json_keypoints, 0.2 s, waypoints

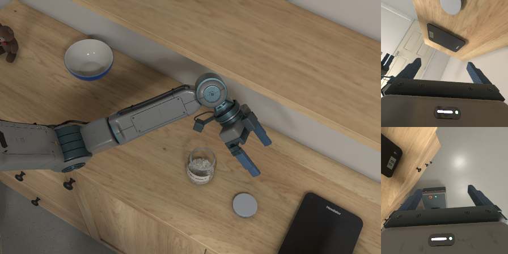R 725 -239 1084, 0 0 -100, 0 -100 0, 110. L 708 262 1046, 48 -65 -59, 59 74 -33, 110. Camera 350 -170 2036, 18 48 -86, 96 -26 6
{"right": {"points": [725.2, -239.1, 1203.6, 725.1, -174.3, 1083.5, 725.1, -304.3, 1083.7]}, "left": {"points": [650.0, 339.7, 1116.7, 745.9, 310.4, 1024.2, 669.8, 214.1, 1067.1]}}

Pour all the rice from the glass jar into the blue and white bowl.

{"right": {"points": [725.1, -239.0, 1203.7, 725.1, -174.1, 1083.7, 725.1, -304.1, 1083.8]}, "left": {"points": [640.9, 335.7, 1117.6, 737.4, 311.9, 1024.1, 653.0, 216.9, 1051.5]}}
